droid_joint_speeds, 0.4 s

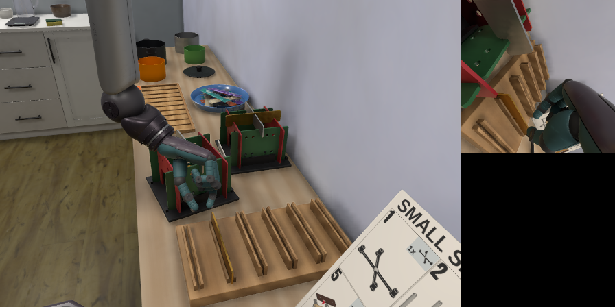R joints 1 64 -2 116 38 -51 -50, 487 -136 115, -1 -62 -78, 100 -3 1, 5, tips 15 32 124, 15 62 126, 6 43 74, -10 40 66, -21 39 60. Torso joints 868. Camera 365 -628 553, 28 79 -54, 95 -32 3

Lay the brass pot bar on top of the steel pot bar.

[0.13, 0.16, -0.03, -0.25, -0.11, 0.16, 0.04, 0.94, 0.000, 0.000, 0.000, 0.000, 0.000, 0.000, 0.000, 0.000, 0.000, 0.000, 0.000, 0.000, 0.000, 0.000, 0.000, 0.000]
